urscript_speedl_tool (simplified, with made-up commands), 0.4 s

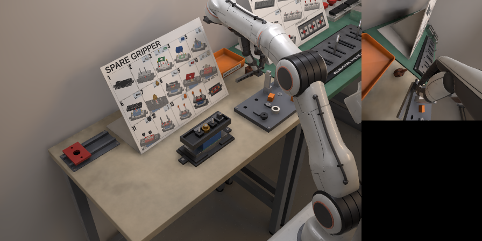R 251 851 1230, 19 94 -27, 82 -1 57, 0, tips 21 53 176, 23 80 178, 9 64 89, -14 61 79, -31 59 73. Base. Camera 942, -3 67 74, 100 4 0

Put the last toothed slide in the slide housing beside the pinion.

speedl(in_tool([-0.002, 0.000, -0.005, 0.00, 0.00, 0.00]), a=5)
rq_move(255)
set_thumb([0.000, 0.000, 0.000])
set_index([0.000, 0.000, 0.000])
set_middle([0.000, 0.000, 0.000])
set_ring([0.000, 0.000, 0.000])
set_little([0.000, 0.000, 0.000])
set_base([0.000, 0.000, 0.000])
